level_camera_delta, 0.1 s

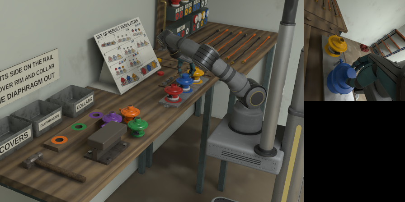R 189 760 1930, 0 100 1, 98 -1 19, 26, tips 12 20 104, 20 59 105, 5 58 105. Base. Camera 850, 2 42 91, 100 -4 0

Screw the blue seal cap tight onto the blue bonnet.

R500500499499545501485t502522493i499489497m500490496 B500500500
